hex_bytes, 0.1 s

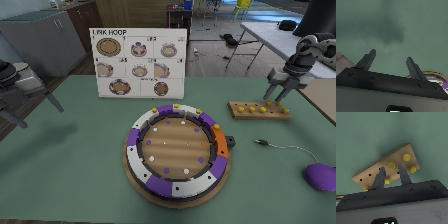R 439 349 404, 0 100 -1, 94 0 -34, 34. L -381 288 252, 0 100 0, 74 0 67, 83. Base. Head 2 47. Camera 418, 0 73 68, 100 0 0

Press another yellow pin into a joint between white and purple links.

800800800800800800B008008008008008008003ED800800800800800
